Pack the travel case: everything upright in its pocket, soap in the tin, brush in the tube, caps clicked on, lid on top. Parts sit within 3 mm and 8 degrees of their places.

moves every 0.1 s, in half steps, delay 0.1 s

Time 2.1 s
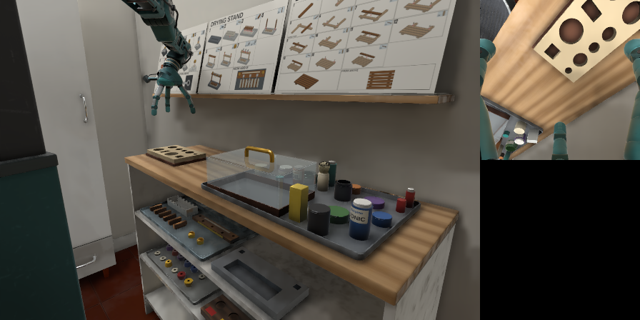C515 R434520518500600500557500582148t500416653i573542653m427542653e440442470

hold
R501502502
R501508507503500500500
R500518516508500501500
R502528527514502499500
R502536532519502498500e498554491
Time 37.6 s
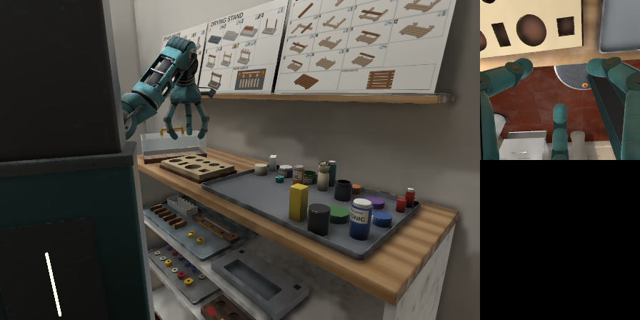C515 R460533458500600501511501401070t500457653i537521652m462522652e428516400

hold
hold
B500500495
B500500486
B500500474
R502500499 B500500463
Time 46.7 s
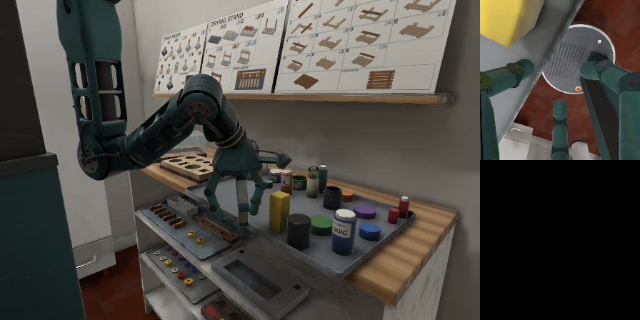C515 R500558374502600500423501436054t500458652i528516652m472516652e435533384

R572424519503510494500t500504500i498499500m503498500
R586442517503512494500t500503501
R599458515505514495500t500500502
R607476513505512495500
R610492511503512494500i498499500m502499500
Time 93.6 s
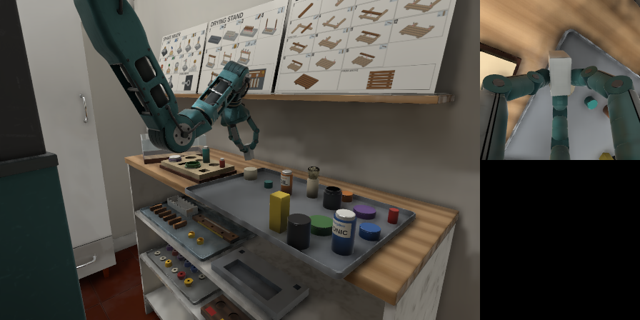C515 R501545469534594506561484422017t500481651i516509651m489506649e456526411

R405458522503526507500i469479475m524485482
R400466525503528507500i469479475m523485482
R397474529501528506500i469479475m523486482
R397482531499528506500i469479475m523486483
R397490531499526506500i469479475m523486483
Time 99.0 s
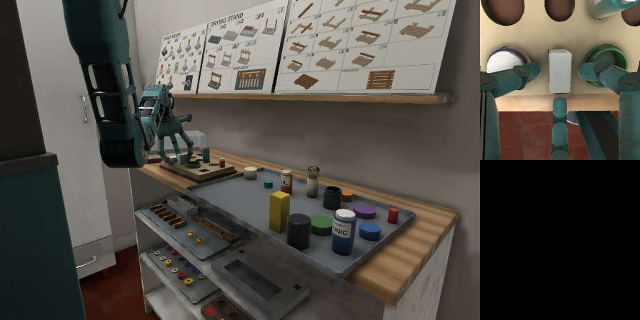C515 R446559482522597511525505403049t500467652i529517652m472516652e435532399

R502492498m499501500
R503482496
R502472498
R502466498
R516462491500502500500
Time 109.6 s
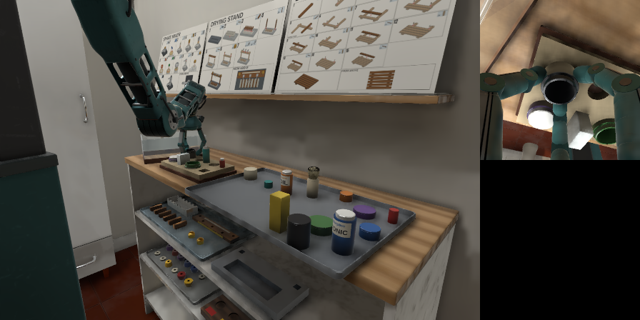C515 R451560507501600502557501418036t500474651i523513651m477513651e446519430

Ri468482479m533479477
Rt500521490i475486486m526483485
Rt500507497i491495496m510494496
Rt500499500i500500501m500500501
Rt500499500i501501500m499501500
Rt500499500i501501500m499501500
Rt500499499i501501499m499501499
Rt500495500i505503500m495503500
Rt500492500i507504500m492504500
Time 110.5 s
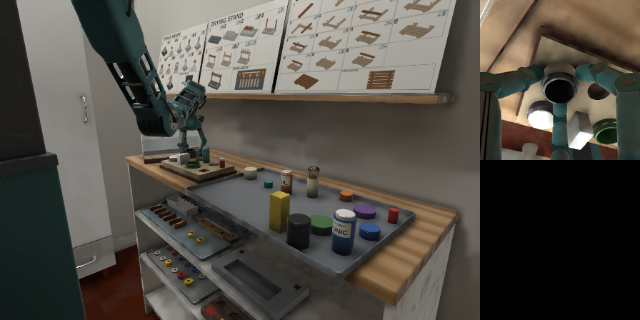C515 R451560508501600502557501418044t500470651i526515651m474515652e446519430

Rt500494501i506503501m494504501
hold
hold
R500494500
R500488500
R500480500
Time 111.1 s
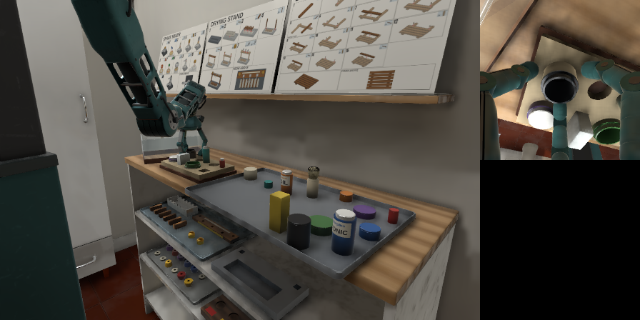C515 R451559508501600502557501418057t500464652i531518652m468518653e446519430

R502474498
R509462494502506500500
R519456487502512500500
R534450469502518502500
R547448453500524502500
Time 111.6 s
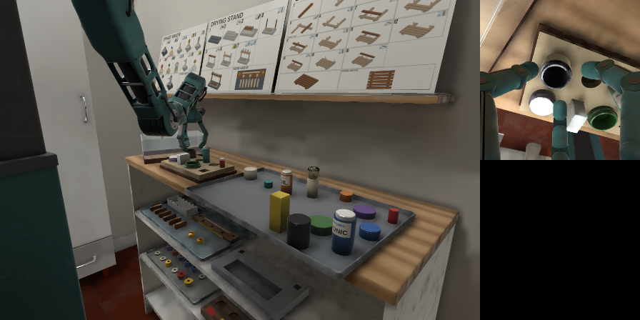C515 R454551506501600503553502415057t500464652i531518652m468518653e447519429

R558456435500526502500
R566468424500526500500
R571480421500524500500
R571488421498524500500
R569494423498522502500
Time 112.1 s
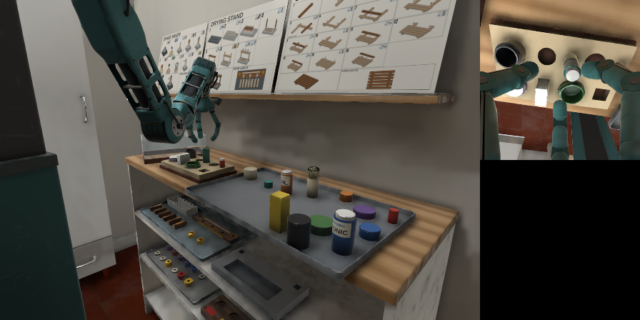C515 R470541488501600505532504405057t500464652i531518652m468518653e453524420

R566496424498522502500
R564500428498520500500
R563502430496520499500
R563502432496520499500
R565504430498520500500
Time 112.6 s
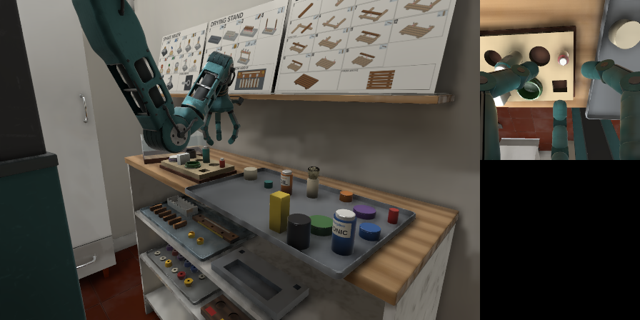C515 R487541469500600503514503401057t500464652i531518652m468518653e457526410

R565506430498520500500
R567508429498522500500
R567510431498522500500
R565510432498520500500
R565510432498520500500
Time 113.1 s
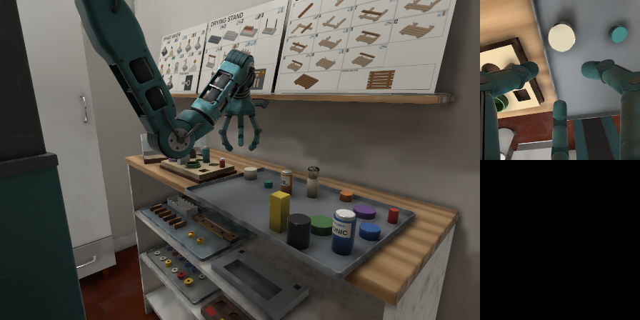C515 R504543451500600502495502400057t500464652i531518652m468518653e461527402

R567512433498522500500
R571516429498522500500
R574518428498522500500
R571520431498522500500
R564520436498520500500
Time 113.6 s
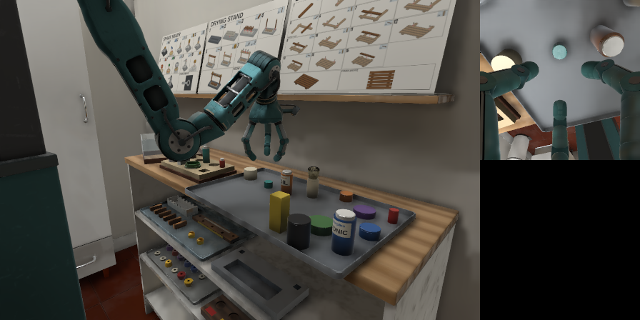C515 R522547432500600501475501403057t500464652i531518652m468518653e467526396

R549516450498516500500
R535512465498512500500
R519506483
hold
hold
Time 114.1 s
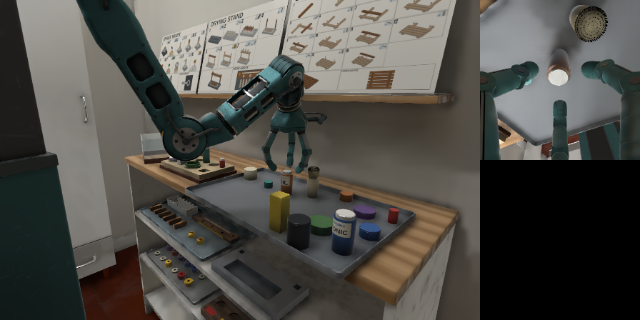C515 R532550423500600500465500406057t500464652i531518652m468518653e470525393

hold
hold
hold
R498500502
hold
hold
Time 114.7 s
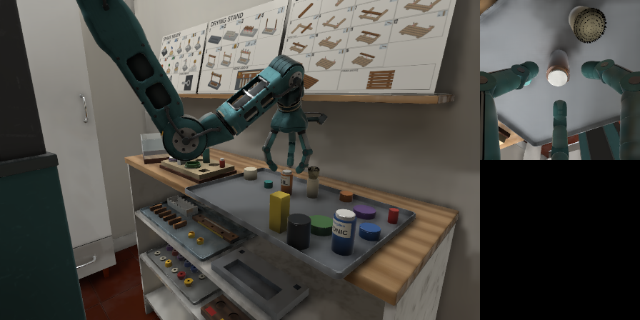C515 R532550423500600500465500406057t500464652i531518652m468518653e470525393

hold
R500512500t500504500i496498500m505497500
R500524502
R498528502t500504500i496498500
R500524502t500504500i496498500m505497500
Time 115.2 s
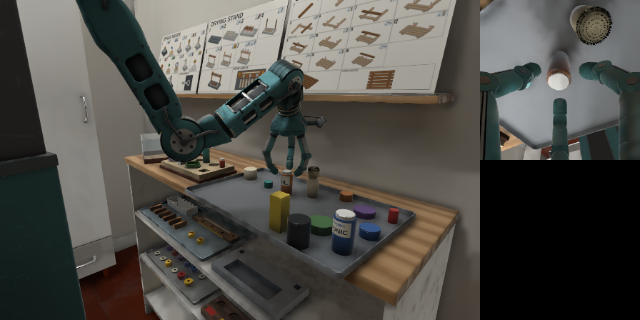C515 R532554423500600500465500406048t500467652i528516652m472516653e468526393

R500518502t500504500i496498500m505497500
R500514502t500504500i496498500m505497500
R498508500t500504500i496498500m505497500
Rt500504500i496498500m505497500
Rt500504500i496498500m505497500
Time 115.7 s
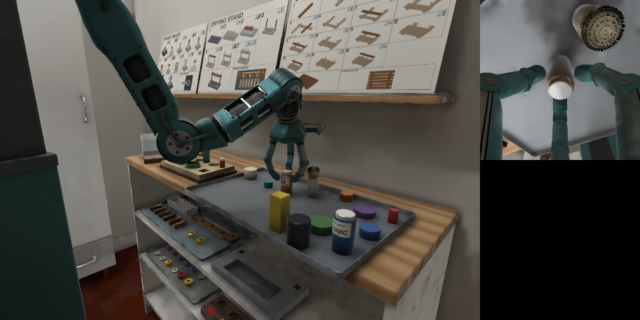C515 R531557423500600500465500406035t500474652i523513652m479512653e467527392

Rt500504500i496498500m505497500
Rt500504500i496498500m505497500
Rt500501500i499499500m502499499
Rt500511495i485491492m515491491
Rt500522489i472484482m528484480
Rt500529483i464479472m536479471
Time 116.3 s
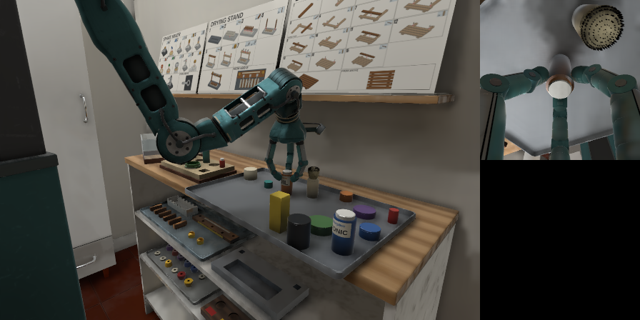C515 R531557423500600500465500406027t500477652i519511652m483510652e467527392

Ri465480474m534480473
hold
R500498502
R490486508500498500500t500522488i471483480m528484480
R481470517500496500500t500519490i475485484m525486484
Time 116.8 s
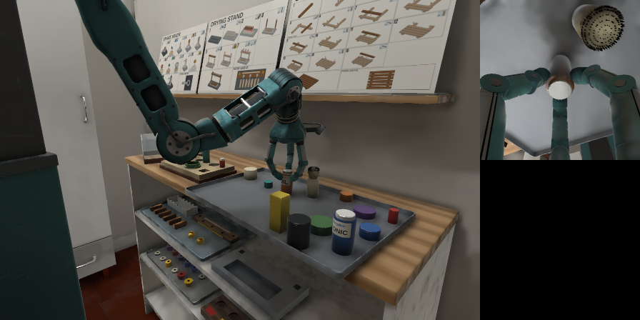C515 R531557424500600500465500406025t500478651i519511652m484509651e467527393

R464452530500490500500
R452440542500486500500
R440442552500482500500
R433450559500480500500t500523489i472483481m528484481
R430462565502480500500t500525486i469481477m531482477
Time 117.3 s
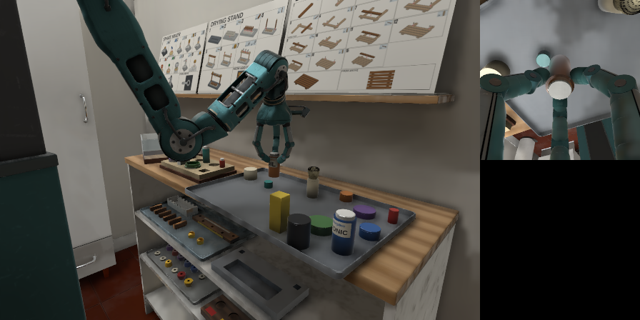C515 R520544434501600500476500403025t500478651i519511652m484509652e466526398

R429472569502480502500t500528484i466480474m534481474
R429480569502480502500i466480474
R433484567502478500500i466480474
R436486566502478500500t500523488i471483480m528484480
R435486568502478500500t500519490i475485484m524486484
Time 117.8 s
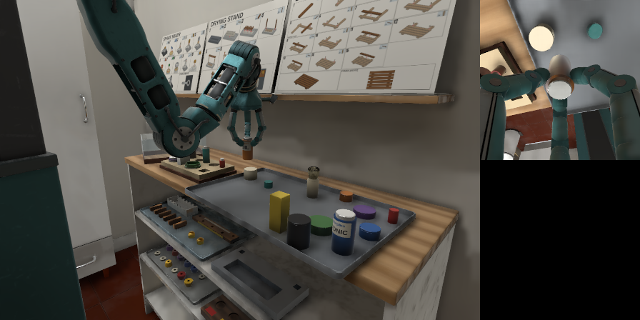C515 R502538451501600501495501400025t500478651i519511651m484509651e462526406

R435486570502478500500i475485484
R437484570500478502500i475485484
R439484568500478502500i475485484
R439482568502478500500t500523488i472483481m528484481
R439482568502478500500t500520490i475485484m524486484
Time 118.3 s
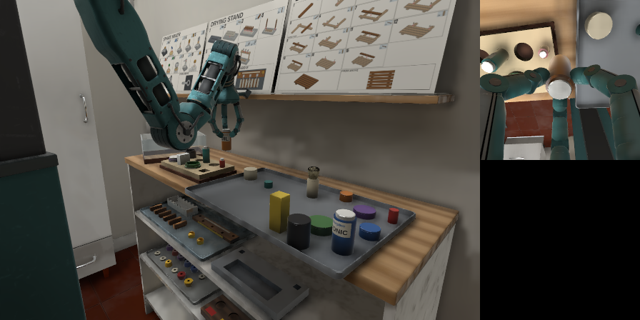C515 R486534469500600501515501401025t500478651i519511652m484509652e459523416

R439482570500476502500i475485484
R438484572500474502500i475485484
R438488574500474502500t500521490i473484483m526485483
R441500571500472500500t500524487i470482479m529483479
R444512563500472500500t500527485i467480476m532481476
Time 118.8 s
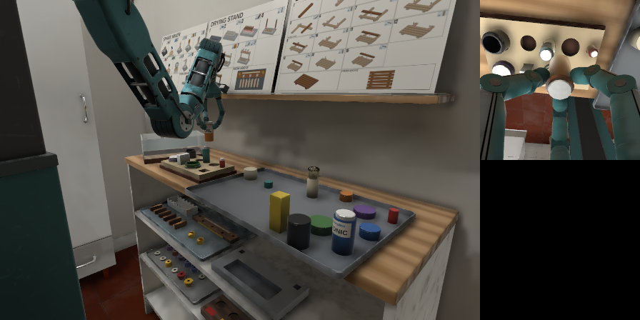C515 R470530487499600500536501407025t500478651i519511652m484509652e455518429

R457520547500476500500t500528484i466479474m533481474
R474522532500484500500i466479474
R489514514500490500500i466479474
R495506503t500523488i472482480m528484481
R500500500502500500500t500519490i475484484m524486485
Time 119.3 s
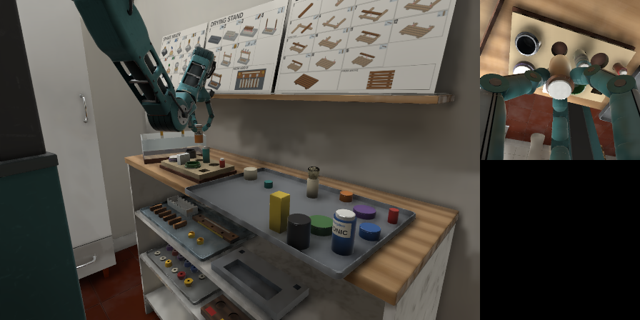C515 R462534497500600499551499414025t500478651i519511651m484509651e452516433

Ri475484484
R500504498i475484484
R500528498502500500500i475484484
R501556496504500499500i475484484
R501572496i475484484
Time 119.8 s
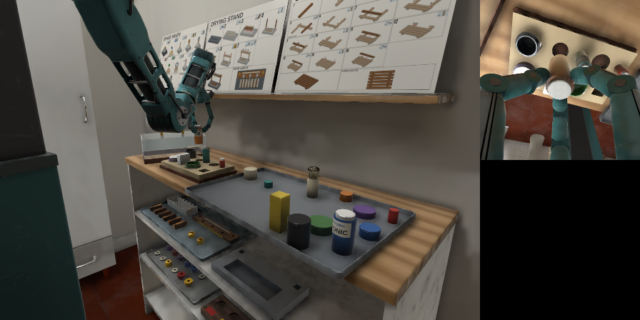C515 R462538496500600501551501414025t500478651i519511652m484509652e451519429

R498572498i475484484
R498554500t500521489i474483482m526485483
R500534500t500524487i470481479m529483479
R500518500t500527485i468480475m532481476
R500514500t500522489i473483482m526485483
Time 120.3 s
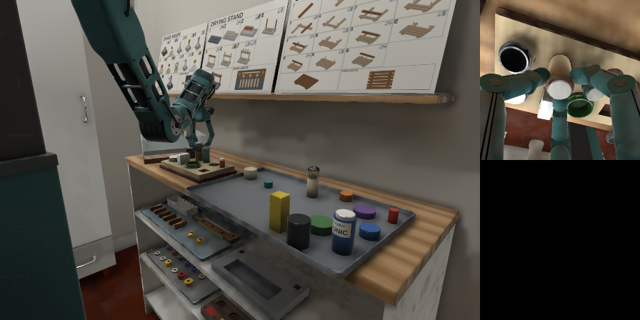C515 R461552496500600502551501414025t500478651i519511652m484509652e449522424

R500514500t500520490i475484484m524486485
R500514500i475484484
R500510500i475484484
Ri475484484
Ri475484484
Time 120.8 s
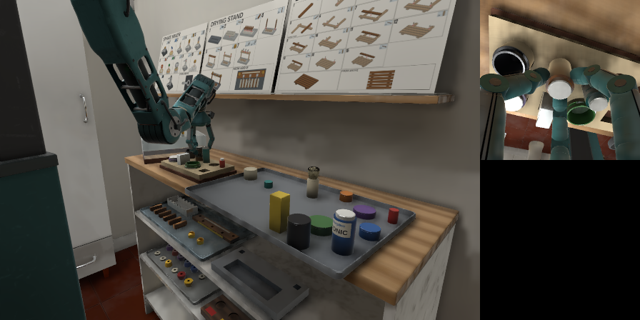C515 R461555496500600502551501414025t500478651i519511652m484509652e449523423

Ri475484484
Rt500515493i481487489m519489489
Rt500505498i493495497m507496497
Rt500499500i501500500m499500500
Rt500499500
Rt500499500i501501500m499501500
Rt500498500i501501500m498501500
Rt500494500i505503500m494504500
Rt500491500i507504500m489506500
Rt500494500m491505500
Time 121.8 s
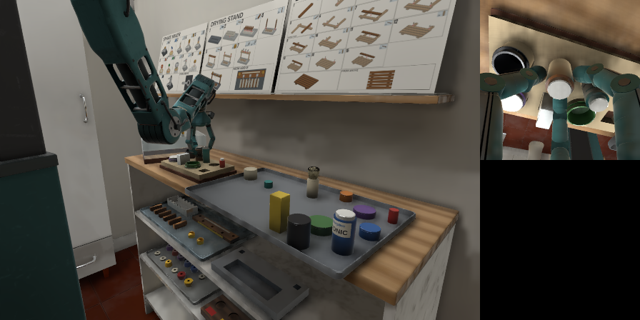C515 R461555496500600502551501414040t500470652i525514652m477513652e449523423

Rm495503500
hold
R502494500
R504488503
R502482502
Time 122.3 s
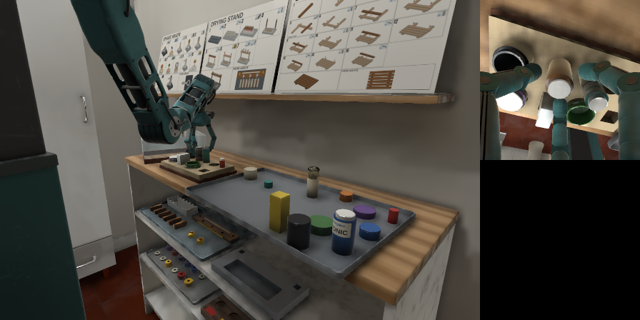C515 R462554496500600502551501414048t500467652i528516652m472516652e449523423

R502476500
R509468495502506498500t500500501
R522460490502512498500
R535454472503520496500
R549452454503524496500
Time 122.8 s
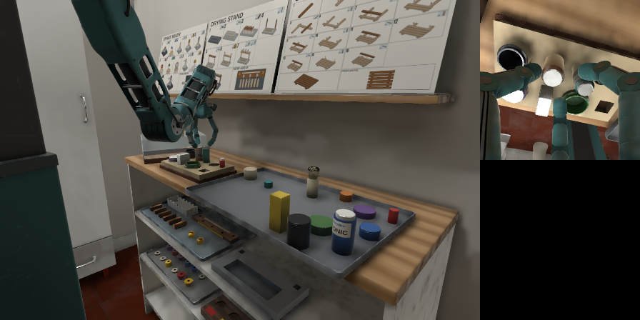C515 R466545494502600503544502410048t500467653i528516652m472516652e451522424

R554464434503526496500
R556478423503524496500
R558488413503524496500
R559492407500524498500
R559498405500524498500
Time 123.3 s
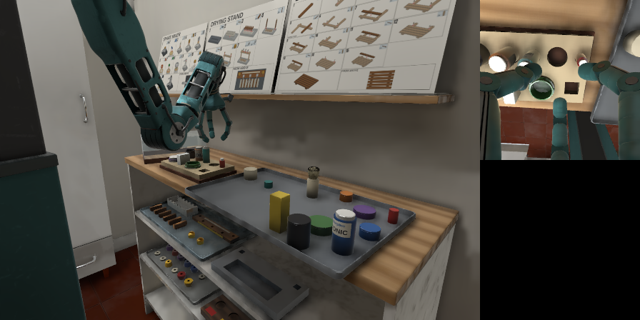C515 R481539474506600506523505403048t500467653i528516652m472516652e454526413

R559500405500524498500
R560502403498524498500
R562502403498524498500
R559504405500522498500
R559504405500522498500
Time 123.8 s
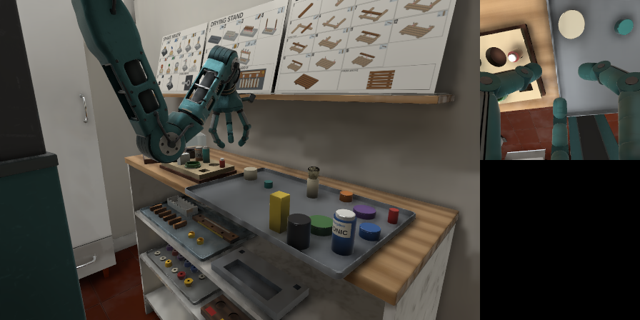C515 R496540449508600506502506400048t500467653i528516652m472516652e455530400

R559504405500522498500
R558506403498522498500
R558506403498522498500
R558506405500522498500
R558506405500520500500
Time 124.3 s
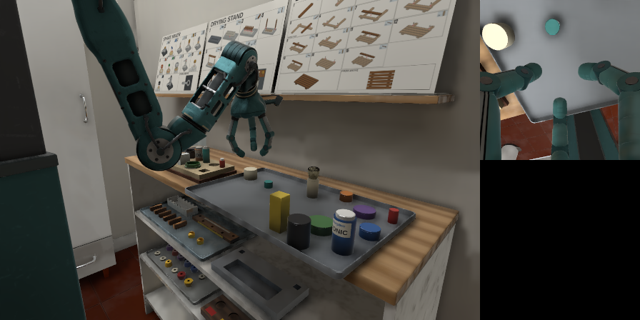C515 R512541424510599505482507402048t500467653i528516652m472516652e456530391

R558504403500520500500
R558504403500520498500
R556504402500520498500
R554504402498518500500
R552504400498518502500
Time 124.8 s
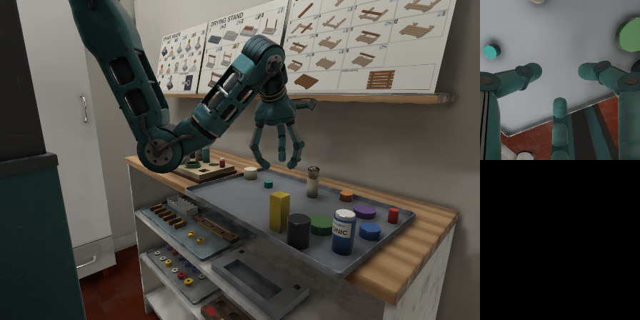C515 R526542398511599504465508406048t500467653i528516652m472516652e463528383

R550506399498516502500
R550508399498514502500
R548508399498514502500
R546510399498512502500
R541514404497510504500
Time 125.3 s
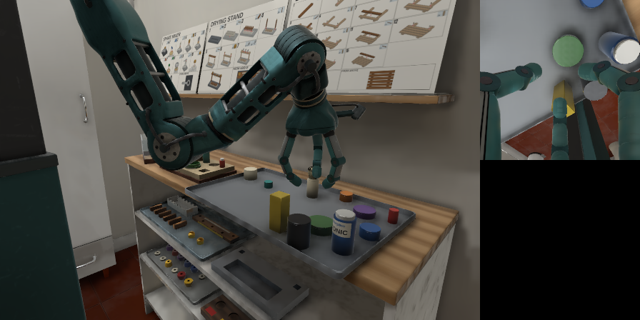C515 R539544372509600502453506412048t500467653i528516652m472516652e473523372

R536518411497508504500
R527516430496506501500
R519512453496504501500
R510506477
R503502492
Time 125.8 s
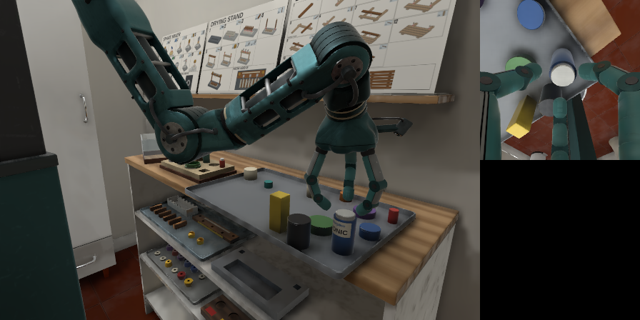C515 R545548356506600500449503414048t500467653i528516652m472516652e478519365

hold
hold
R498518502
R498534502
R498536502
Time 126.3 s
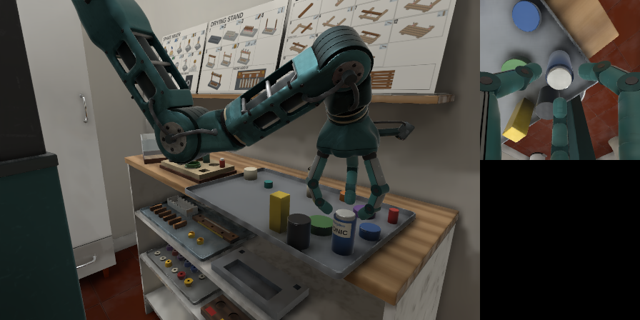C515 R545551356507600500449503414048t500467653i528516652m472516652e477520366

R500526502
R500516500
R500506500
hold
hold
R500502500t500506500i496498500m504498500
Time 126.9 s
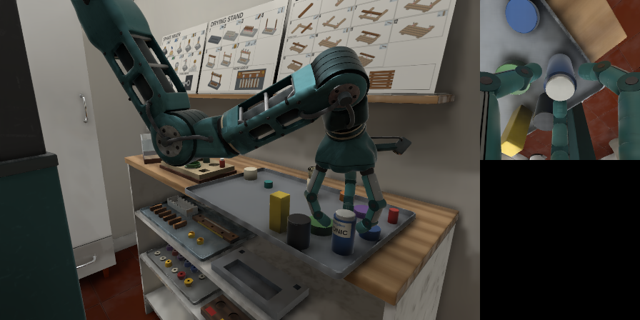C515 R545555356507600500449503414048t500467653i528516652m472516652e476521366

Rt500511500i491495500m509495500
R500502500t500505499i495497499m505497499
Rt500514494i483490492m517490492
Rt500522489i473484484m527484484
Rt500527486i468481479m532481479
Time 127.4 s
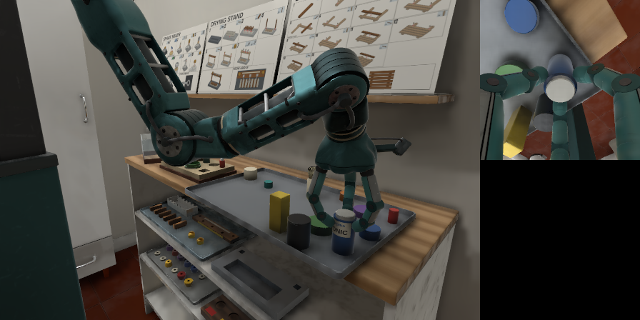C515 R545555356507600500449503414032t500476651i522512651m479512651e476521366

Rt500527485i467481477m533481477
R498498502t500527485i467481477
R494486513
R489470528502500498500
R483452548
R477442563502502498500
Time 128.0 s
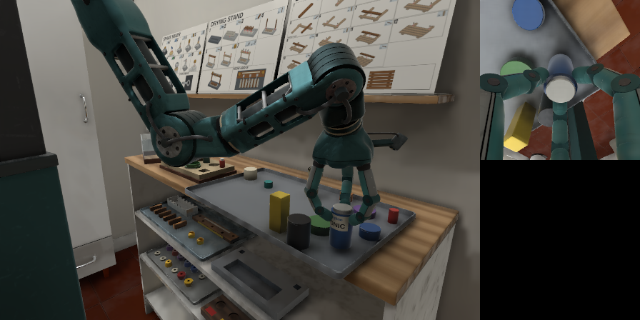C515 R544551360508600500449504414031t500477651i521512651m480512651e475522368

R470442580503502496500
R464450591503500496500
R458466598502498498500
R456478602502496500500
R454486601502494500500
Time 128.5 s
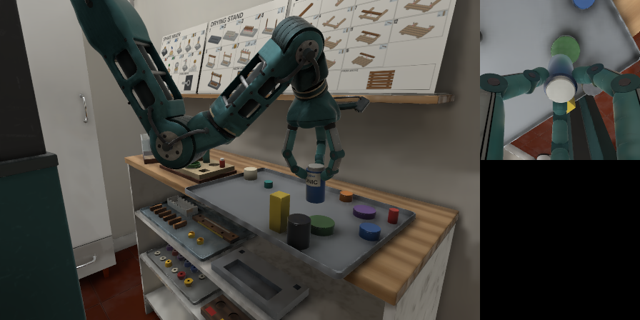C515 R535539382510599502449507414031t500477651i521512651m480512651e470525378

R450490601502492500500
R448494600500490500500
R446494600500490502500
R446494598500488502500
R444494598502486502500
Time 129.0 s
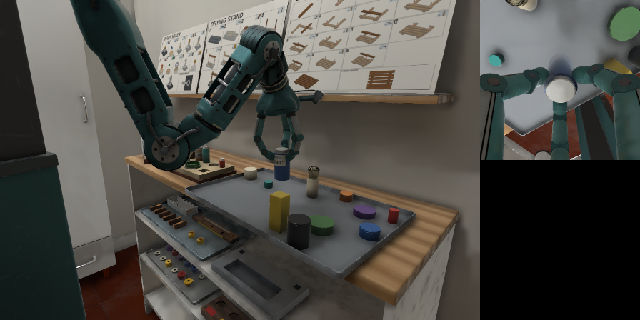C515 R521537408510600502456506410031t500477651i521512651m480512651e462529388

R442492597502486502500
R442492595500486502500
R442490595500484502500
R442490595500484502500
R441488595502484502500i467479477m531482479
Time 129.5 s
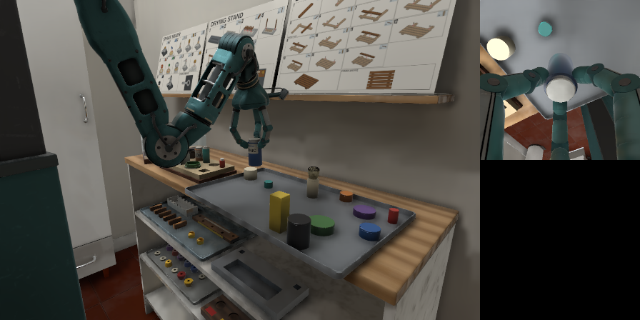C515 R507535433508600502468505405030t500476651i522513651m481511650e458529398

R441486595502484502500i466479476m529483480
R441486595500482502500i466479476m529483480
R441486595500482502500i466478476
R439490595499482504500i466478476
R439492593500484502500i466478476
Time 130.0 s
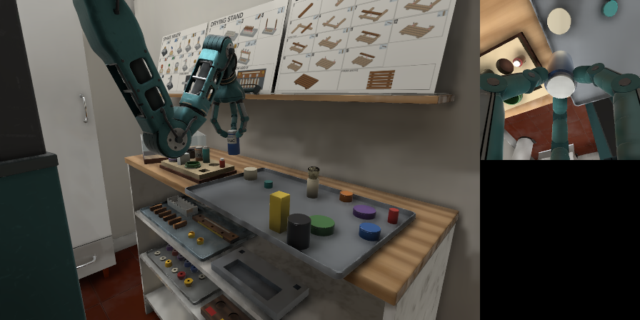C515 R491532458506600502483503402030t500476651i522513651m482510650e457526410

R442498589500484502500i466478475
R445504582500486502500i466478475
R458508564500488502500i466478475
R472506544502492500500i466477475
R486504522502496500500i467477475
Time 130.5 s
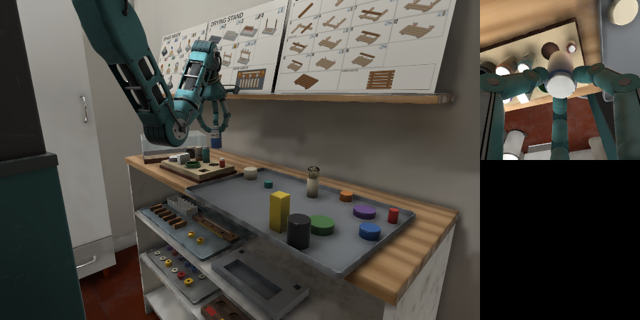C515 R478533478504600501495501400030t500476651i522513651m482510650e453523420

Ri467477475
Ri467477475
Ri467477475
Ri467477475
Ri467476475
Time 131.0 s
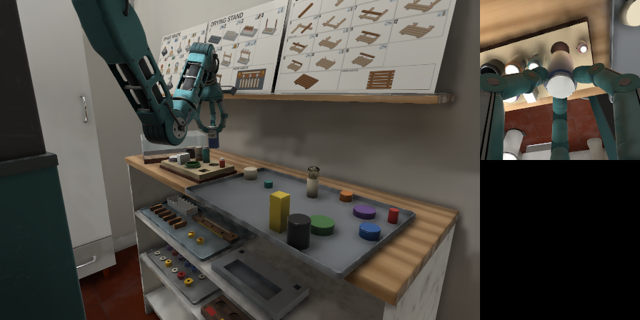C515 R476533480504600502496502400030t500476651i522513651m482510650e453523420

Ri467476475m528483481
Ri467476475m528483481
Ri467476475m528483481
R502500500i467476475m528483481
Rt501528484i467476474m528483481
Rt501528484i467476474
R500514500500498502500t501528485i467476475
R502542500497496508500t501528485i467476475m528483482
R504564501497494508500t501528485i467475475m527483482
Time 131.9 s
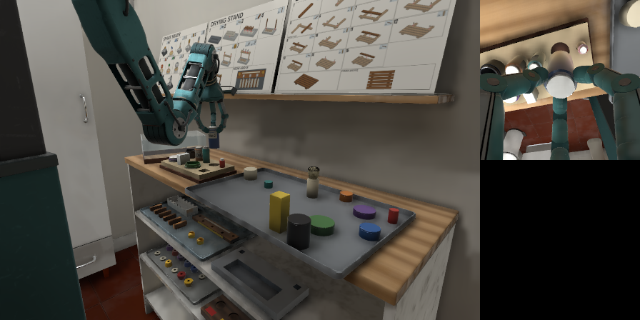C515 R477535480503600502497502400030t500476651i522513651m482510650e453524419

R502570500t501528484i467475474
R500558500t501528484i467475474
R498538500t501528484i467475474
R498524500i467475474m527484482
R500524500i467475474
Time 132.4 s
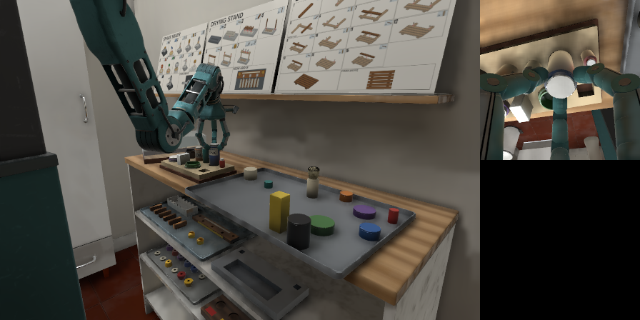C515 R477549480500600501500501400030t500476651i522513651m482511650e450527413

R500522498t501528485i467475475
Rt501528485i467475474m527484483
Rt501528485i467475474
Rt501528485i467475474m526484483
Rt501528485i467475474m526484483
